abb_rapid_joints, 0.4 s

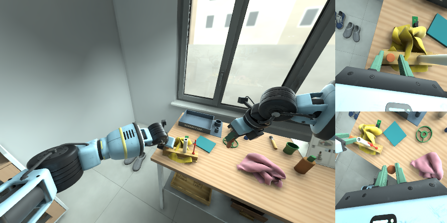R joints 145 55 -118 113 -88 64 37, 529 -261 238, 36 12 -92, 33 -95 0, 22. L joints 97 13 -87 73 -126 60 44, 648 0 64, 48 -22 -85, -40 -92 1, 40. Torso joints 433. Base. Camera 189 0 567, 86 0 -52, 0 -100 0
T_ROB_R: MoveAbsJ [144.6,55.3,-117.6,112.8,-88.3,64.0,37.3], vmax, fine, tool0;
T_ROB_R: g_MoveTo 22.2;
T_ROB_L: MoveAbsJ [97.5,12.9,-87.0,73.5,-126.3,60.2,44.3], vmax, fine, tool0;
T_ROB_L: g_MoveTo 40.5;
Set_torso [433.2];
Set_base [0.0,0.0,0.0];

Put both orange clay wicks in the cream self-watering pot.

T_ROB_R: g_MoveTo 0.0;
T_ROB_L: MoveAbsJ [97.4,13.0,-86.9,73.5,-126.2,60.0,44.3], vmax, fine, tool0;
T_ROB_L: g_MoveTo 0.5;
